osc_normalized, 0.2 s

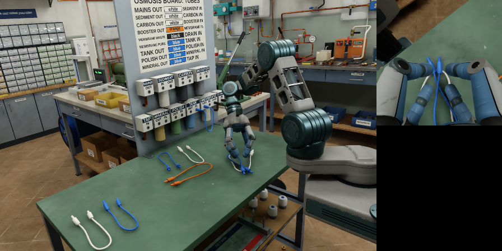R 427 118 66, -46 43 -78, 88 15 -45, 35, tips 0 -27 157, 27 0 158, 0 28 157, -28 0 157. Base. Camera -133 903 538, 69 -64 -34, -70 -71 -8

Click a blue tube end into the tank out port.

[-0.057, 0.038, -0.092, -0.019, -0.030, -0.070, 0.65, 0.000, 0.008, 0.000, -0.008, 0.000, 0.000, 0.000, -0.011, 0.000, 0.015, 0.000, 0.000, 0.000, 0.000, 0.000]
